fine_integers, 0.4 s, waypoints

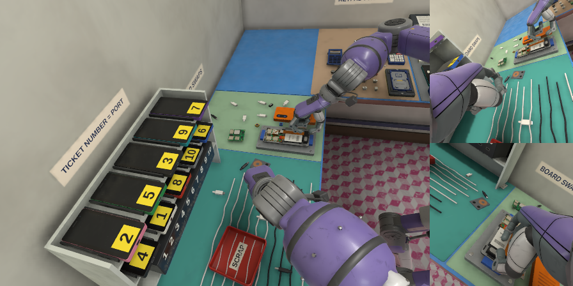R 469 -170 54, -1 14 -99, 100 8 0, 8, tips 17 30 106, 18 63 108, 6 43 74, -10 40 66. L 561 137 131, 5 -11 -99, -45 88 -12, 0, tips 33 -78 94, 29 -110 122, 5 -40 64, -10 -37 59. Base. Camera 500 504 719, 28 -64 -71, -96 -25 -15
46939,-17008,5406,-20565,-22365,-1487,793,1735,3041,10648,1787,6337,10808,608,4332,7381,-998,4043,6593,56122,13676,13051,-7250,30234,-1834,0,3252,-7838,9425,2869,-10983,12158,548,-4003,6387,-970,-3746,5872,0,0,0

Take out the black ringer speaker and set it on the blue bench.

46786,-16850,5223,-20450,-22374,-1508,824,1730,2946,10647,1785,6430,10805,651,4335,7424,-997,4070,6570,56123,13662,13061,-7248,30230,-1832,0,3269,-7915,9449,2863,-10979,12161,545,-3993,6370,-968,-3749,5863,-1,6,2
